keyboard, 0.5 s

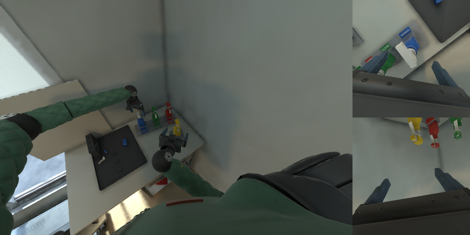R 3 552 370, 28 36 89, -95 0 30, 110. L -307 688 650, 0 100 0, -92 0 38, 108. Base. Camera 901, 0 75 66, 100 0 0

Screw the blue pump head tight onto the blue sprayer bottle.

L> f1 q40 x80
